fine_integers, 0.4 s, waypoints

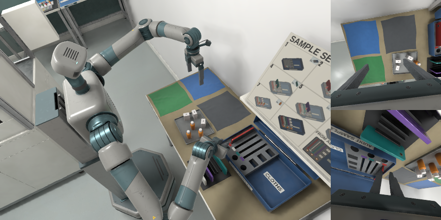R 572 -358 122, 63 28 -73, -41 91 0, 24. L 630 29 269, 0 0 -100, 0 -100 0, 128. Base. Camera 239 -775 1078, 13 63 -77, 90 -40 -18
57181,-35768,12240,-5011,23380,1962,2362,62951,2900,26889,-31402,-14,40,12800,0,0,0

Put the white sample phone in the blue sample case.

49349,-37528,12220,-10900,21708,4317,2362,62970,2909,26880,-31395,-15,18,12800,8,7,4
